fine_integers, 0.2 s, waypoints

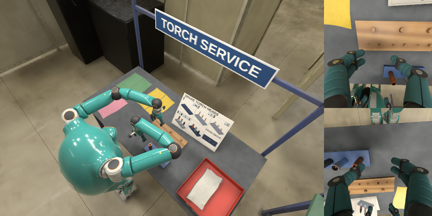R 296 -92 994, 1 1 -100, 1 100 1, 60, tips 0 -39 145, 12 38 147, -12 38 147. L 477 -94 994, -1 0 -100, -1 -100 0, 59, tips 0 39 146, 12 -38 147, -12 -38 147. Base. Camera -1 -608 2166, 42 40 -82, 70 -72 0
29574,-9225,99357,197,31346,168,5966,0,-3909,14545,1151,3760,14665,-1152,3775,14675,47725,-9366,99428,31392,-183,-79,5944,0,3864,14579,1152,-3788,14688,-1151,-3792,14659,0,0,0

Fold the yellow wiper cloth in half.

29577,-9262,99351,191,31397,252,5965,0,-3933,14546,1152,3766,14670,-1151,3761,14671,47738,-9473,99359,31326,-67,-73,6012,0,3895,14582,1151,-3853,14677,-1152,-3852,14648,1,5450,-2
